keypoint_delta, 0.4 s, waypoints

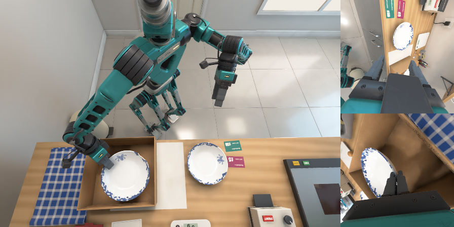R -238 676 72, 26 89 -37, -76 42 49, 8. L 206 558 315, -11 77 -63, -13 -64 -76, 70. Camera 805, 2 91 41, 100 -2 0

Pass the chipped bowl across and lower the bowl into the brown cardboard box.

R499561501496503504509496496 L500500500
